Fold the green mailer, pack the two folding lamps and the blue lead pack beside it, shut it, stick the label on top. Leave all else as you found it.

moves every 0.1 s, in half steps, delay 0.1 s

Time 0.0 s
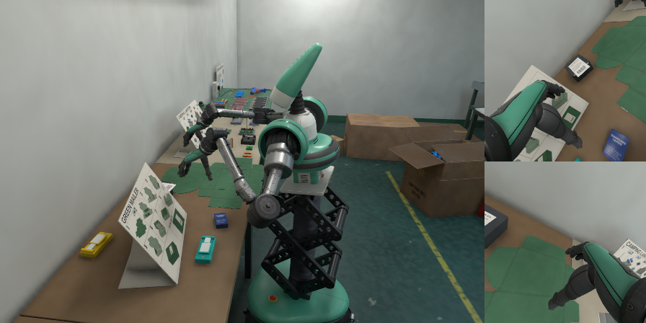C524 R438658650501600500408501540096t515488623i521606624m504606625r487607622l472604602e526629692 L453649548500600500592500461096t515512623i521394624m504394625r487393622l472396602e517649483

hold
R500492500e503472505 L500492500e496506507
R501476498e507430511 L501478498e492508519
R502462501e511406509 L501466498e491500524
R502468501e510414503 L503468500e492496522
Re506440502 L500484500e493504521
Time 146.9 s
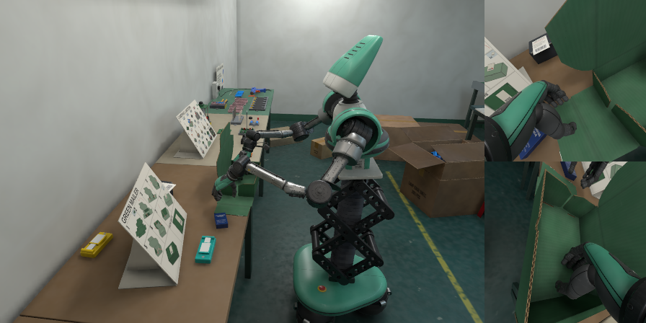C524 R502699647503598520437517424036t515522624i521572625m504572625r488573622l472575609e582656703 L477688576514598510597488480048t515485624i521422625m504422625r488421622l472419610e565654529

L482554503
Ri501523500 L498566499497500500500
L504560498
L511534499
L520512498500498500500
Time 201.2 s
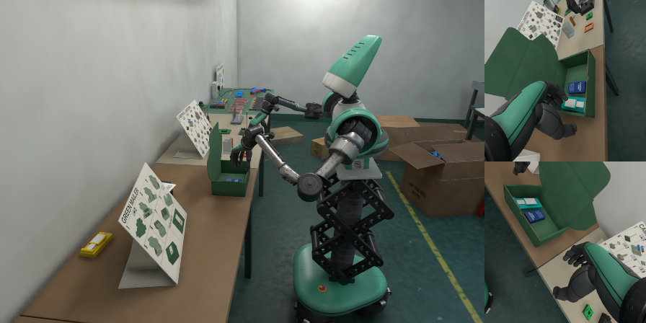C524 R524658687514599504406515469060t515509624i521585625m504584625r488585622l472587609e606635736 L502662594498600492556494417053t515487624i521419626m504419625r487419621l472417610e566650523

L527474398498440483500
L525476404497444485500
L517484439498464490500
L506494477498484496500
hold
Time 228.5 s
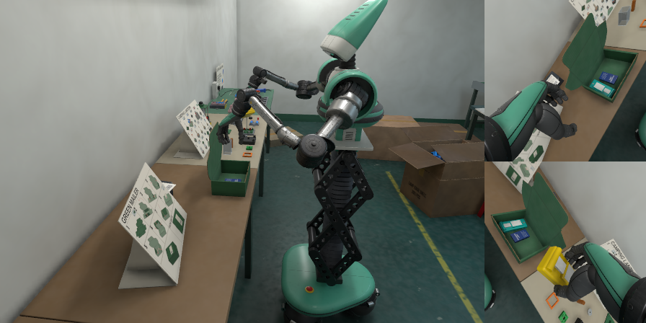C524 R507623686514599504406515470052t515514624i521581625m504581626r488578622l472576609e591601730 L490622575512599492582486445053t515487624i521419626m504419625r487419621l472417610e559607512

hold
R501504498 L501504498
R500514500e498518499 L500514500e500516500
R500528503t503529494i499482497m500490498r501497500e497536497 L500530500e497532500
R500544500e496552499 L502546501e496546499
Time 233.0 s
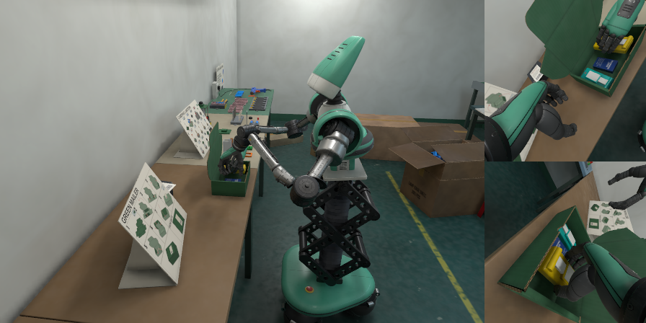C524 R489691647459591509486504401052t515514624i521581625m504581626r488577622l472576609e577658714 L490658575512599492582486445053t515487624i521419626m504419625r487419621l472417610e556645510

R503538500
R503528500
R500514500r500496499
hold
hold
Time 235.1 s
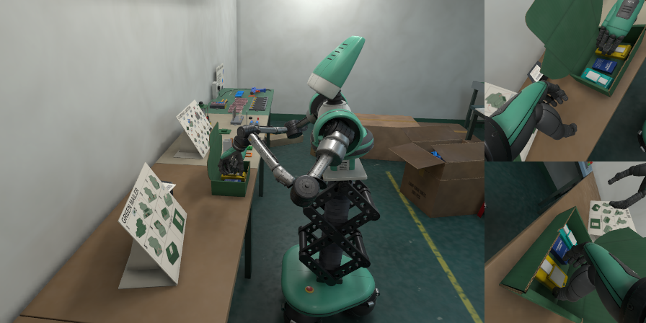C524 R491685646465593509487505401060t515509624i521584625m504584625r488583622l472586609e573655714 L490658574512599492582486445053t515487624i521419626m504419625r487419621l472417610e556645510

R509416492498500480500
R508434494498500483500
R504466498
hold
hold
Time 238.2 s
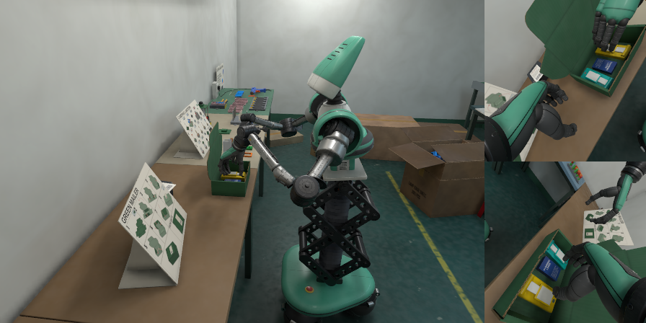C524 R496672637476597503488500401059t515510624i521583625m504584625r488584622l472586609e567652710 L490658574512599492582486445053t515487624i521419626m504419625r487419621l472417610e556645510

R483538436508500499500
R480548427508500499500
R483550439507500501500
R490554458
R496554476
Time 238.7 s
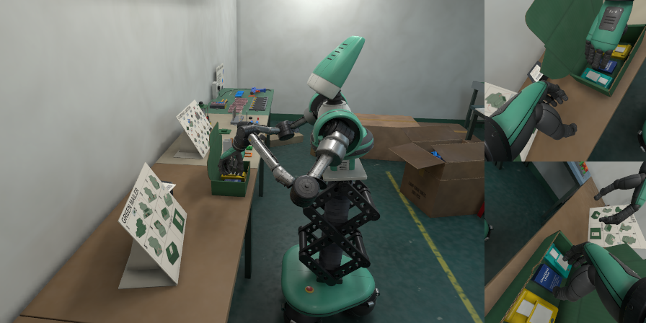C524 R491682623477597509488506401059t515510624i521583625m504584625r488584622l472586609e560655698 L490658574512599492582486445053t515487624i521419626m504419625r487419621l472417610e556645510

R500546487
R501538493500500500500
R498530496
R498526499
R502518501
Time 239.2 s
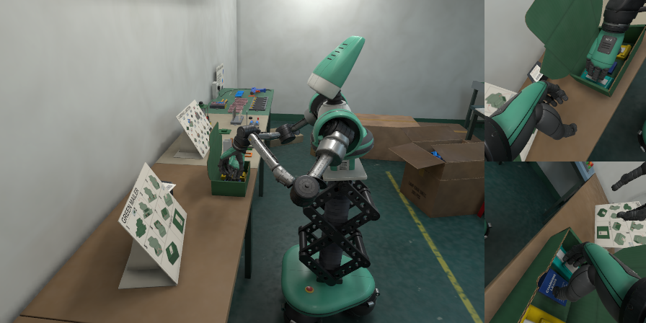C524 R491692620477597508488506401058t515510624i521582625m504584625r488584622l472586609e562658696 L490658574512599492582486445053t515487624i521419626m504419625r487419621l472417610e556645510

hold
hold
Ri502502501
hold
R499512507
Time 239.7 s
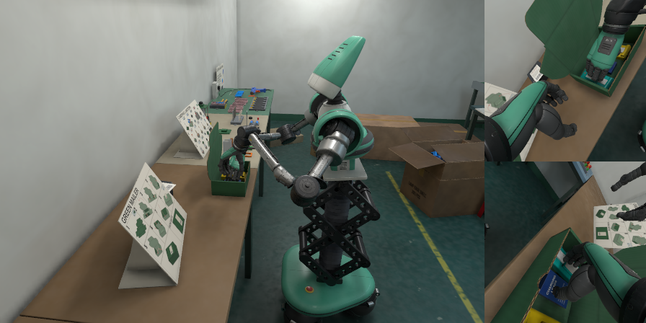C524 R491692620476597507488504401058t515510624i520582625m504584625r488584622l472586609e562658697 L490658574512599492582486445053t515487624i521419626m504419625r487419621l472417610e556645510

R500510510
R501510511i502502501
R501510514
R503510515
R502512517i502497501
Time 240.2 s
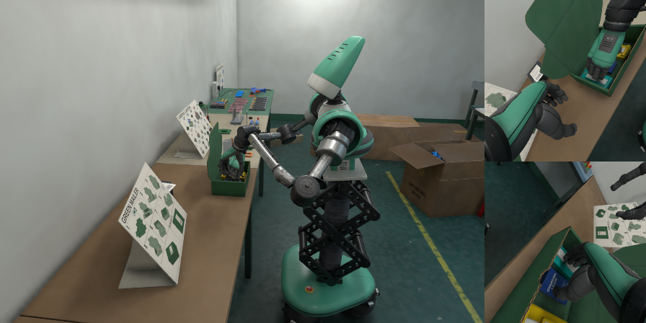C524 R491692622476597507488504401062t515510624i521589626m504584625r488584622l472586609e563658698 L490658574512599492582486445053t515487624i521419626m504419625r487419621l472417610e556645510

R502512517i502494501
R502512517i502492500
Ri502489500
Ri501488500
Ri501489500
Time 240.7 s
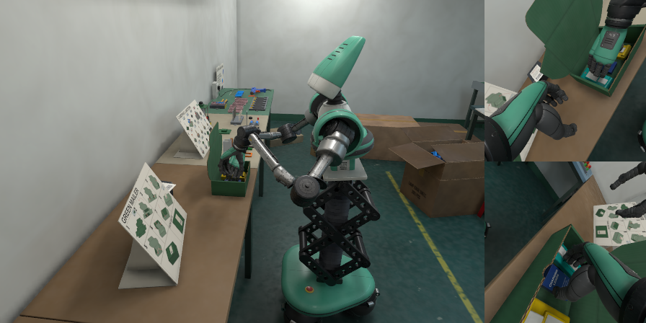C524 R492693624476597508488505401058t515510624i522583626m504582625r488584622l472586609e564658699 L490658574512599492582486445053t515487624i521419626m504419625r487419621l472417610e556645510

R500504503i499498500
R500500503t500503500i499497500m500498501r500497500l500497500 Lt500503500i500497500m500497500r500497500l500497500
R502484507t500505500i499498500m500496501r500495500l500495500 Lt500508500i500491500m500492500r500492500l500492499
R503462513l500495500 Lt500513500i500486500m500487500r500487500l500489497
R508438522t499500500m500499500r500497500 Lt500517500i500484500m500484500r500487500l500488495
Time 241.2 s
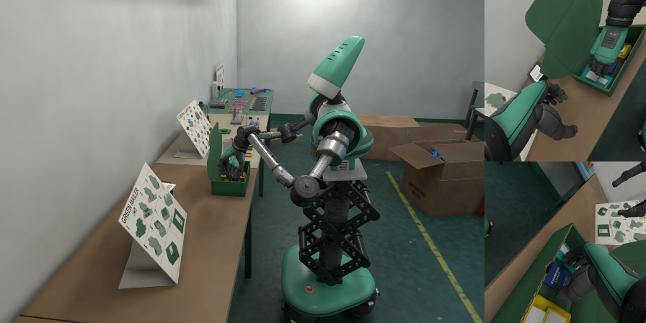C524 R492690626477597509488506401050t516514625i521577626m504579625r488579622l472581609e564657700 L490658574512599492582486445069t515495625i521410626m504411625r487410622l472408608e556645510

R516424531t500505500i500497500m500499500 L501500506500504500500t500517499i500485499m500483500r500483500l501491496
R519416537t500502500i499500500 L504504529503522505500t500511498i500490499m500488500
R519418539498504499500t500503500i500499500m500498500 L507510558506544508500i500495499l499493497
R514438543489518491500i500501500m500499500 L507516573508554509500l499495497
R506458546477534484500i500501500 L506514575510556510500
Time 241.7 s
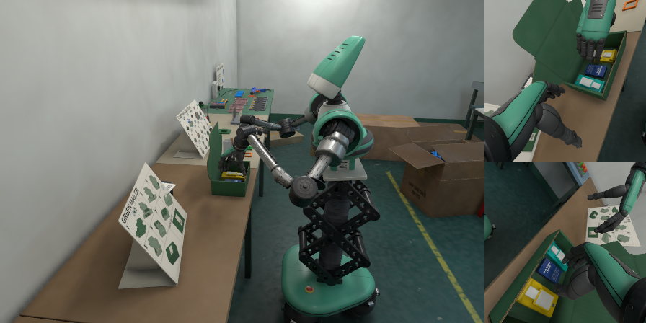C524 R496670635479597507483503402045t515517625i521576626m504577625r488578622l472580609e564652708 L491660584505600494566492425096t515511623i521395624m504394625r487394622l473399604e554648514

R502470551468544479500 L506516575510556510500
R502472551467548480500 L507514573510556510500
R502472551468548479500 L507514573510556510500
R502474551468548479500 L505514572510556510500
R502474551468548479500 L505514572510556510500
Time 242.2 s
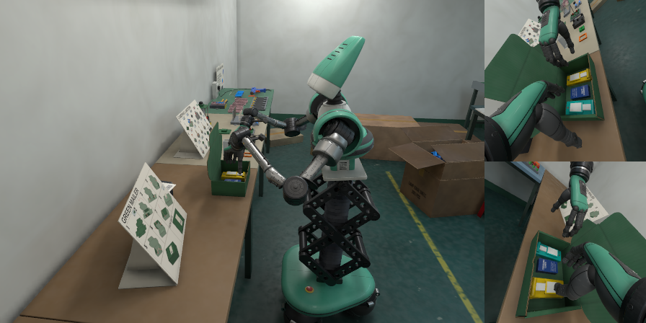C524 R497663647494599484443483419045t515517625i521577626m504577625r488578622l472580609e575654717 L492664604495600502521503402096t515512623i521394624m504394625r487394622l473399604e548652524

R502474551468548479500 L505516569510554510500
R505474551470548480500 L504530558508542509500
R505474551468548482500 L501548543505528507500
R505474551467546480500 L501564527503514503500
R506474549468546479500 L500574518
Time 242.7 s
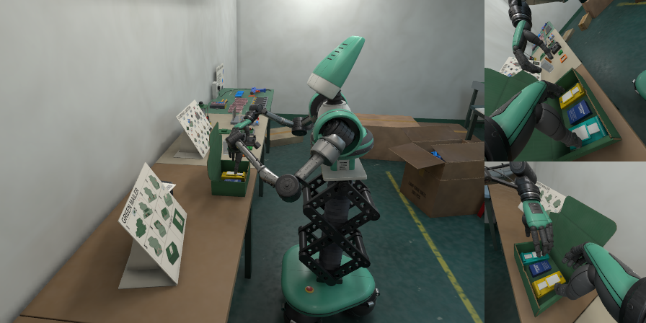C524 R499656660498590457412478457045t515517625i521577626m504577625r488578622l472580609e588655723 L493674618491599510488508401096t515512623i521394624m504394625r487394622l473399604e545656533

R506476549468548479500 L498572512
R506476549468548479500 L499564507
R506476549468548479500 L500554500
R506476549468546479500 L500546497
R507476548467546480500 L500536497
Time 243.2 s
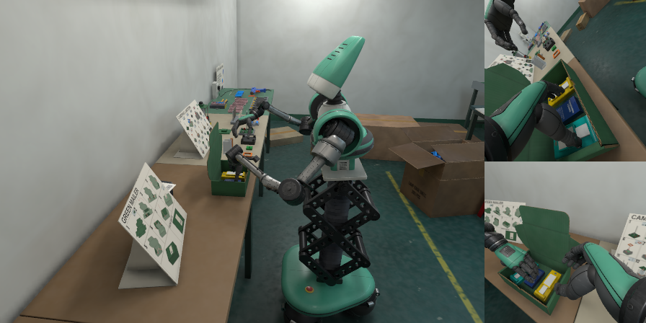C524 R500649672490575435401490504045t515517625i521577626m504577625r488578622l472580609e600655726 L493690619491599510488509401096t515512623i521394624m504394625r487394622l473398604e549661534

R507478545471544481500 L500528500
R504486529482528488500 L500514500
R501494511
R500498500498502499500
hold
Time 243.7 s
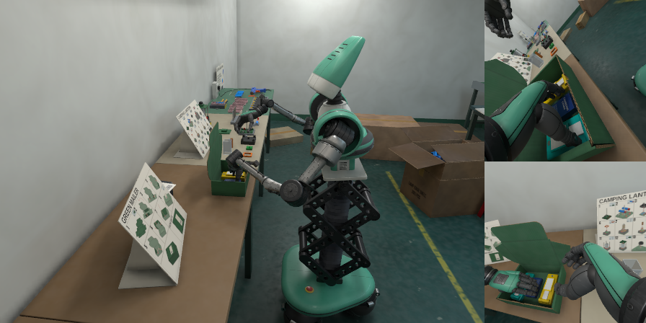C524 R501645678481567428403500526045t515517625i521577626m504577625r488578622l472580609e605656727 L493694619491599510488509401096t515512623i521394624m504394625r487394622l473398604e550662534

hold
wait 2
L499500504
R500500500 L501500508
L503500513
L503500513t501500500
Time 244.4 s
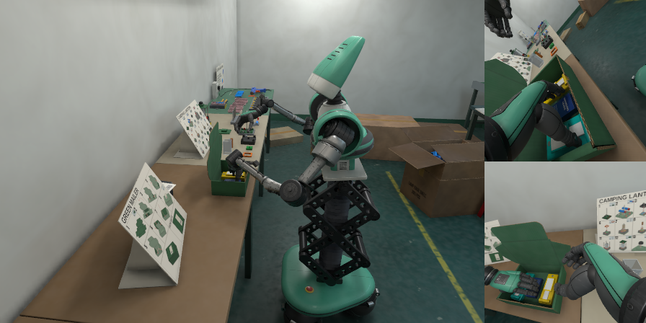C524 R501645678481567428403500526045t515517625i521577626m504577625r488578622l472580609e605656727 L493694620491599510488508401096t515513623i521394624m504394625r487394622l472398603e550662535

L501500514
L501496511
L502478504
L501454496t500498501
L504426485t500499501
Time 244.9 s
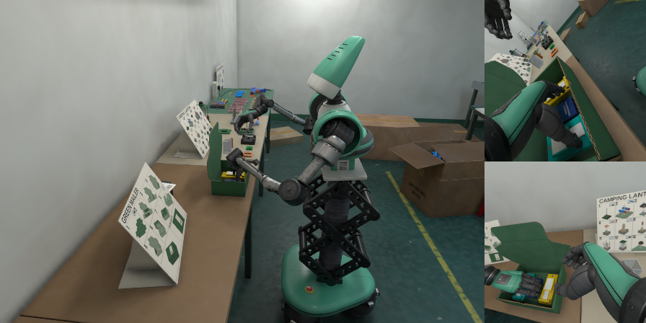C524 R501645678481567428403500526045t515517625i521577626m504577625r488578622l472580609e605656727 L493691622491599510488509401096t515513623i521394624m504394625r487394622l472398603e549661536

L509408476
L511396470
L511402470
L508436481
hold
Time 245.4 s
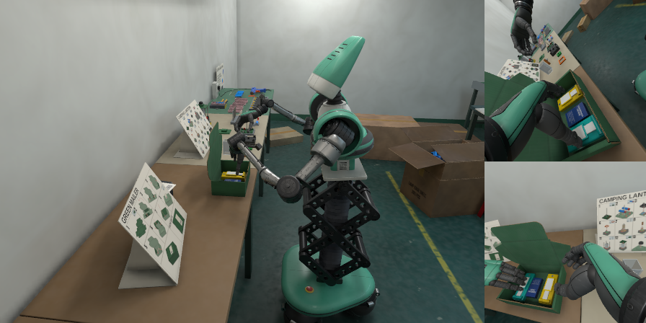C524 R501645678481567428403500526045t515517625i521577626m504577625r488578622l472580609e605656727 L495667616490599510488509401096t515512623i521394624m504394625r487394622l472397603e545654531

hold
hold
hold
hold
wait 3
R488492498497498500500 L495490478507476488500t499494501i500505501m500502500r500502500l500502501
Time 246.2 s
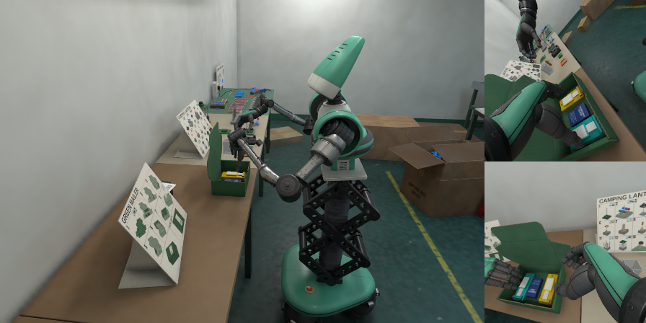C524 R501645678481567428403500526045t515517625i521577626m504577625r488578622l472580609e605656727 L496666616491599510488509401096t516512623i521394624m504394625r487394622l472397603e545654531

R477484494496498502500 L489480454516452474500t499489501i500511501m500507500r500507500l500506503
R468480492493496502500 L484476440521442468500t500485501i500515501m500512500r500512500l500510505
R468478492493496502500 L486478442521442468500t500488500i500512500m500512500r500512500l500511504
R468478495493496502500 L486478442521442468500t500489500i500512500m500512500r500512500l500511502
R468478497493496502500 L487476443520442470500t500488500i500511500m500512500r500512500l500508501
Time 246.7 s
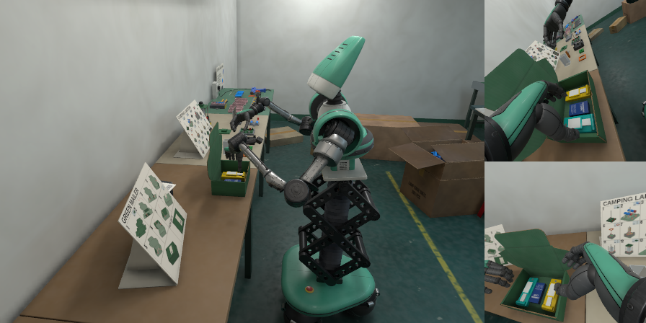C524 R494641676482563424403500523045t515517625i521577626m504577625r488578622l472580609e596655726 L493662604507597524533521408071t515495624i521411625m504407625r487407622l473411609e555656521

R467478496493496502500 L489476441518442468500t500493500i500506500m500512500r500512500l500505500
R467476496493496502500 L489478441520442467500t500495500i500505500m500506500r500505500l500504500
R467476496493496502500 L489480441521442468500t500497500i500503500m500505500r500505500
R467478496492496504500 L490478443521442468500t500500499i500501500m500501500
R468478495490496502500 L490478443520442467500t500496500i500503500m500502500e542500478
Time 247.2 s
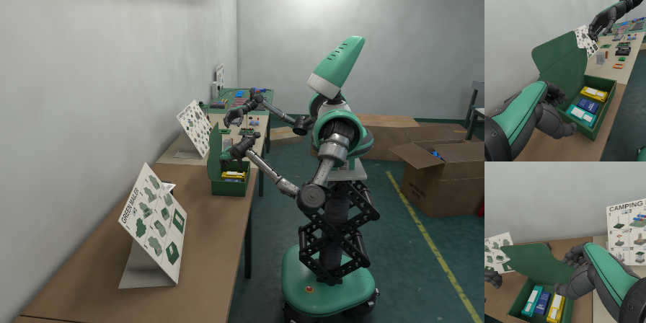C524 R485635675485558420402500519045t515517625i521577626m504577625r488578622l472580609e586654723 L490656590514587547580518442049t515485624i521422626m504420625r487420622l473419609e566656511

R468478495493496502500 L489478444518444468500t500501500i500501500e535502482
R467478496493496502500 L481480448519448471500t500496500i500503500m500502500
R467480496493496502500 L463480457519454474500t500500501i500499500
R467476496493496502500 L427480479521472481500t500499500i500499500
R467478496493496502500 L390480498519488490500t500501500i500499500
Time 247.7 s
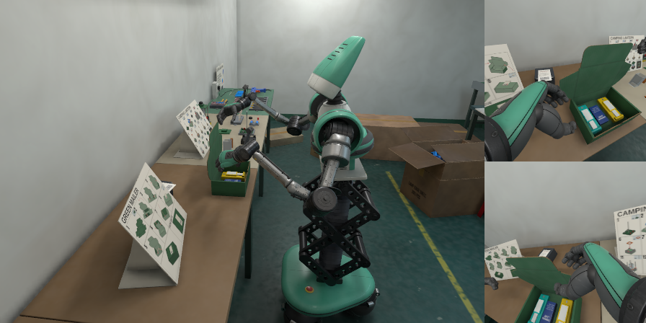C524 R477629674487552415401499515045t515517625i521577626m504577625r488578622l472580609e577652719 L483649578509574567599501486045t515483625i521423626m504422625r487422622l473420609e568656510

R466478498493496502500 L371482508518496494500
R468482497493498502500 L377482510517498496500
R481488498494498501500 L426488509511498499500
R494494498497500500500 L473494504
R503496500
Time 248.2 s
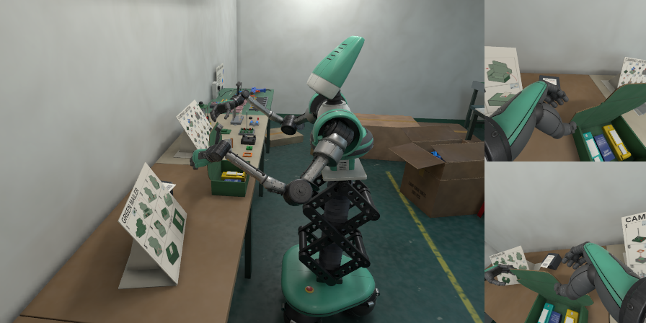C524 R469625673489547412401499512045t515517625i521577626m504577625r488578622l472580609e570650716 L458646580511563577599497489046t515484624i521423626m504423625r487422622l473420609e551652520

hold
hold
hold
L499500502
R500500500 L499500502
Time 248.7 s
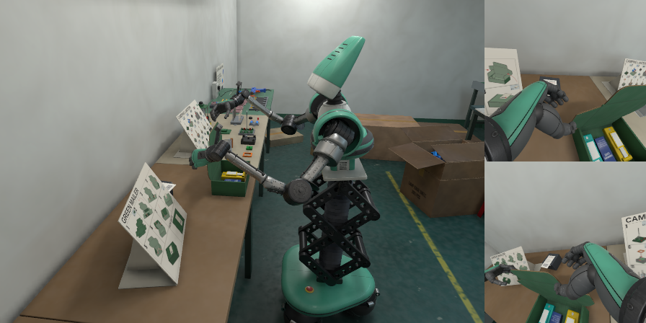C524 R470625673489547412401499512045t515517625i521577626m504577625r488578622l472580609e570650716 L458646580510563577599497490046t515484624i521423626m504423625r487422622l473420609e551653520

hold
hold
hold
R498510483t500505500i500494500m500495500r500495500l500495500
R497518463
R494524454t500505500i500494500m500495500r500494500l500495500
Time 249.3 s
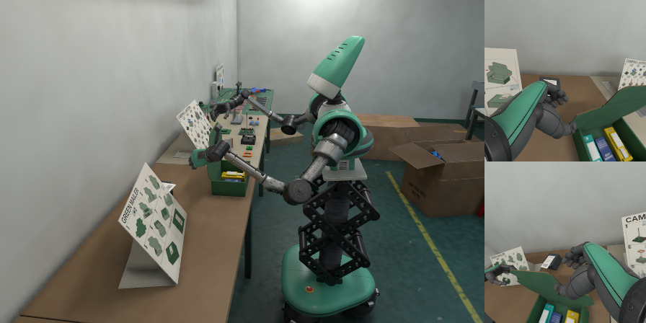C524 R470627671489547412401499512040t515519625i521574626m504574625r488576622l472577609e570651715 L457646580510563577599498490046t515484624i521423626m504423625r487422622l473420609e551653521

R495524452t500504500i500494500m500495500r500494500l500495500
R496524455t500504500i500494500m500495500r500494500l500495500
R496522458t500505500i500494500m500495500r500494500l500495500
R496514473t500505500i500494500m500495500r500494500l500495500
R499506489t500505500i500494500m500495500r500494500l500495500
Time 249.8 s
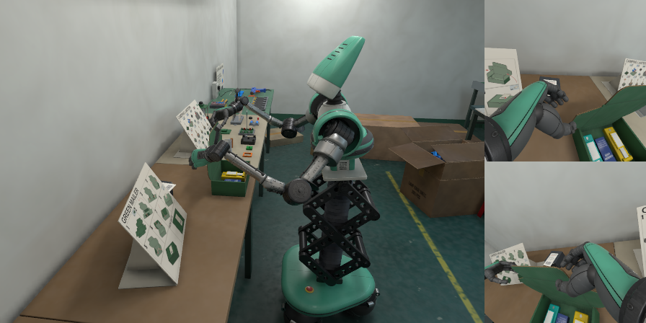C524 R468633660489547412401499512025t515526625i521565626m504567625r488566622l472570609e570654711 L457646580510563577599498490046t515484624i521423626m504423625r487422622l473420609e551653521

Rt499505500i500494500m500495500r500494499l500495500
Rt499505500i500493500m500495500r500494499l500494500
Rt500505500i500493500m500495500r500494500l500494500
Rt500506500i500493500m500495500l500494500
Rt500506500m500494500r500495500l500494500
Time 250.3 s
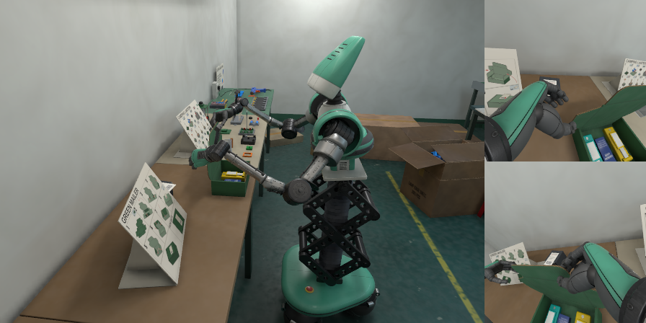C524 R468633659489547412401499512008t515533625i521555626m504559626r488557622l472561609e570655711 L457646580510563577599498490046t515484624i521423626m504423625r487422622l473420609e551653521

Rt500506500i500496499m500494500r500495500l500494500
Rt500502500m500494500l500495500
R504500501500500503500t501508497i500493498m500499499r500494500l501493500
R520502498502500525500t502515494i499489496m500499498
R539506496505500551500t502521491i499486495m500498497r500497498
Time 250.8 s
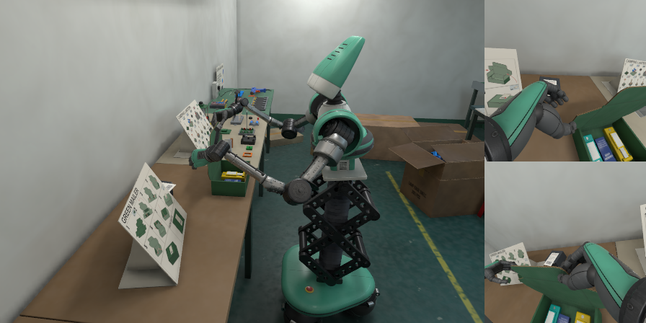C524 R468633659488547413401496512000t515537625i521551626m504552625r488551623l472551610e572656711 L457646580510563577599498490046t515484624i521423626m504423625r487422622l473420609e551653521

R551508495506500565500m500497498r500496498
R551512495508500566500t501520492i498484494
R542516496508500566500t500520492r500499500
R532520496506500568500t498521492
R525522495506500568500r501499500
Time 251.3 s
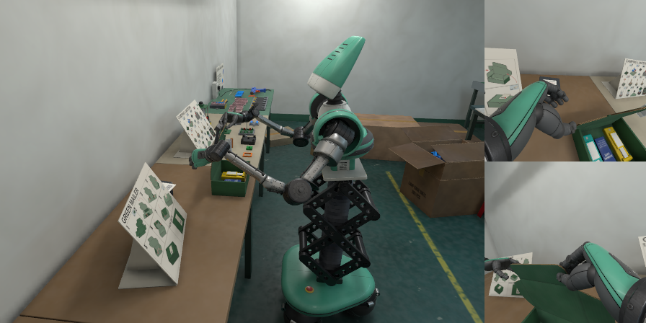C524 R479635658463539416418443510000t520537625i528551626m504550623r488547621l473549609e591671706 L458646580510563577599498490046t515484624i521423626m504423625r487422622l473420609e551653521

R521528497508500566500
R514534496508500566500
R509540495506500568500e500530406
R507544495506500568500t494519492i490482492m500498499r500499499e490512443
R504546495508500569500e477500471
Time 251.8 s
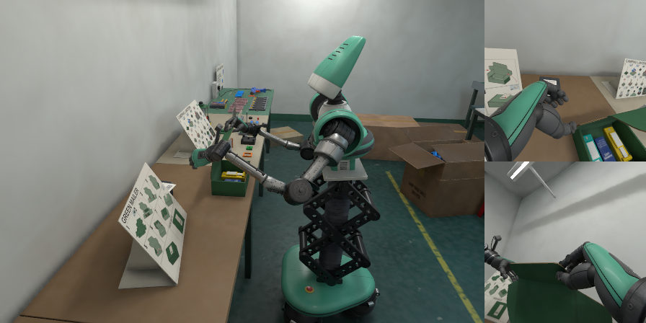C524 R484640657446517418464407505000t521540624i529553626m504551624r488549622l473549609e594680686 L458645580510563577599498490046t515484624i521423626m504423625r487422622l473420609e551652521

R498548499509500567500t495518493i491481492r501494497e458494473
R490552500508500566500e439486470
R479556501507500563500t496517493i494482492m501494497r502490495e418472479
R472554503507500560500t499518493i498486494e406458495 L497500500
R479538503505500538500i498488495r502487493
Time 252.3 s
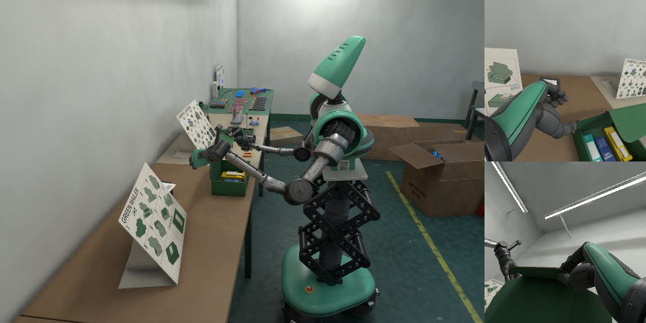C524 R483649657444489418523403497000t515538625i522550625m504553625r487556624l473549609e577674680 L458645580509563577599498490046t515484624i521423626m504423625r487422622l473420609e551652521

R489522501503498513500r502487494
R496514502
Ri500490496r503484492
R500510503499500492500t502514495i501492497m500494497r502489496
R516496500498500475500t501505499i500497499m500498499r501496499
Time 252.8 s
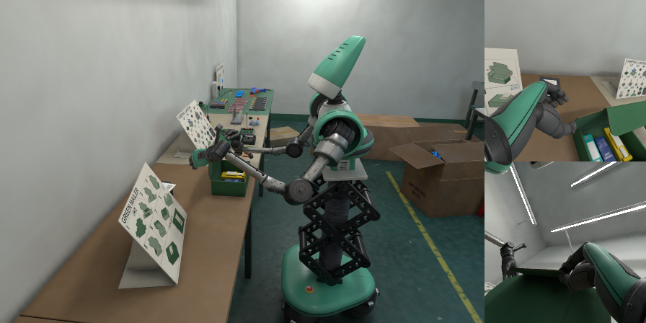C524 R481651657446483418536407496000t513538624i520550626m504554625r486557624l473549609e574672680 L458645580510563577599498490046t515484624i521423626m504423625r487422622l473420609e551652521

R531480500496498455500t500499500i499500500m500501500r500501500l500501500
R533468501495498444500t500499500i499501500m500501500r500501500l500502500
R526464506493500442500t500498500i499501500m500502500r500502500l500503500e583524532
R526468524494500454500t500498500i499504501m500502500r500503500l500503500e569510549
R531472544494500466500t500495499i499508499m500506500r500506499l499507500e558502553
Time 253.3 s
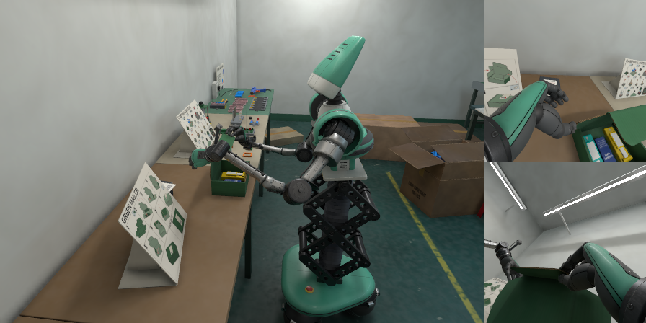C524 R487645658442502418497400500003t513536625i520551626m504556625r487559624l473551609e594680685 L458646580510563577599498489046t515484624i521423626m504423625r487422622l473420609e551653521

R540476562496500473500t501490499i500517498m500511500r501509498l500518500
R541480567496500473500t501486500i501519498m500515500r501512498l500516500
R520486561498502462500t501484500i501518499m500516500r501514499l500518500
R495492547499506448500t501490500i501511501l500512500
R474500538501510436500i501505501m500505500l500509500e528440614
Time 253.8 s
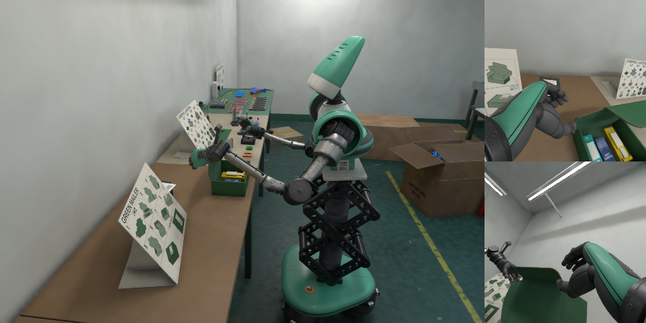C524 R494641673444517419467406503040t514519624i520575624m504575625r488575622l473574610e606676702 L458645580510563577599498490046t515484624i521423626m504423625r487422622l473420609e551652521

R463504532503512430500e515406639
R457504530503510427500e496366650
R457504527503510427500
R457506530505512429500e460330605
R456508534503514430500e453376557
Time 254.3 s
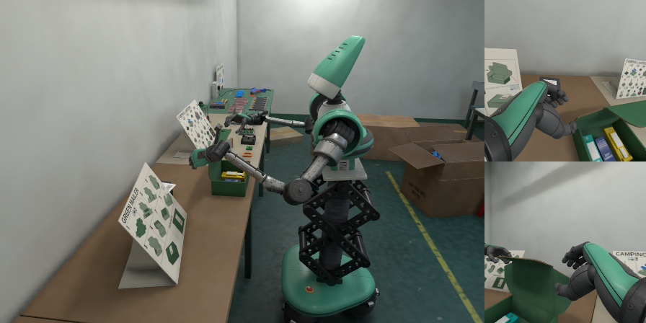C524 R485643680460550423418443506046t515517624i521578625m504577625r488578622l473580610e603642735 L458645580509563577599498490046t515484624i521423626m504423625r487422622l473420609e551652521

R455506538505514429500e436432517
R455506536506514430500
R470504524504512451500
R487500510
hold
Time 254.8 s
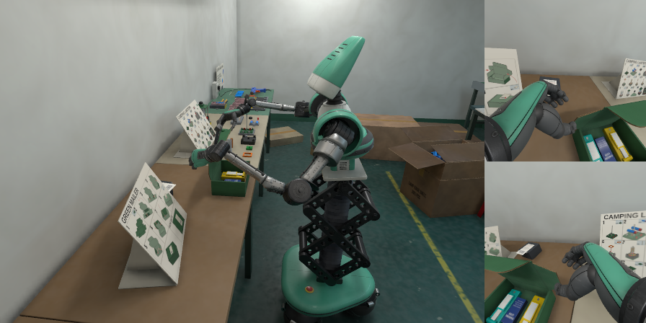C524 R476646688483567428402492516046t515517624i521578625m504577625r488578622l473580610e590633736 L457646580510563577599497490046t515484624i521423626m504423625r487422622l473420609e551653521

hold
hold
hold
hold
R501500498
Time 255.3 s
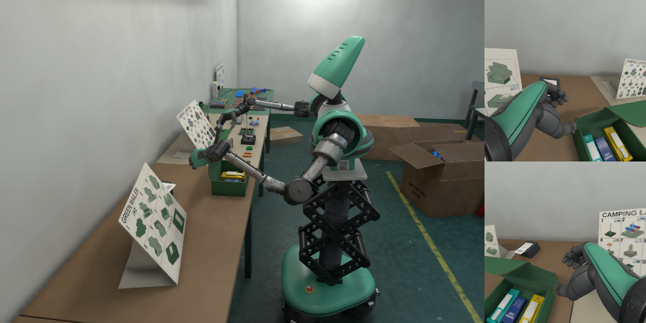C524 R476646688483567428402491516046t515517624i521578625m504577625r488578622l473580610e590633736 L457646580510563577599498490046t515484624i521423626m504423625r487422622l473420609e551653521

hold
hold
hold
R494514482498498499500t500505500i500495500m500495500r500494500l500497500 L504514517499500502500t500495500i500505500m500505500r500505500l500504500
R487528469498498496500 L507526532499502504500
R483536460497498495500t500505500i500495500m500495500r500494499 L511534540499502504500t500495500i500505500m500505500r500505500l500504500
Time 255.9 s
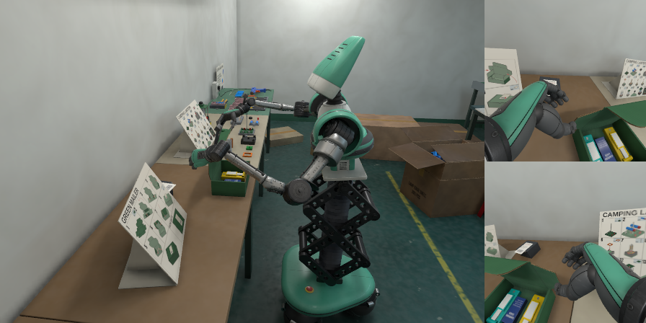C524 R476648686484567427401492515041t515519624i521575626m504575625r488575622l473578610e588634735 L458648582509564576599498489041t515482624i521425626m504425625r487424622l473422609e552654521

R485532462497500495500t500504500i500495500m500495500r500494499l500497500 L509532539498502506500t500496500i500506500m500505500r500505500l500504500
R485536462497500495500t500503500i500495500m500496500r500495500l500497500 L511534540t500496500i500506500m500505500r500505500l500504500
R487532466497498495500t500503500i500495500m500495500r500496500l500497500 L511532537499500504500t500496500i500506500m500505500r500505500l500504500
R491520477t500503500i500494500m500495500r500495500l500496500 L507520524499500504500t500496500i500506500m500505500r500506500l500505500
R496506492t500504500i500494500m500495500r500495500 Lt500495500i500506500m500505500r500506500l500505500
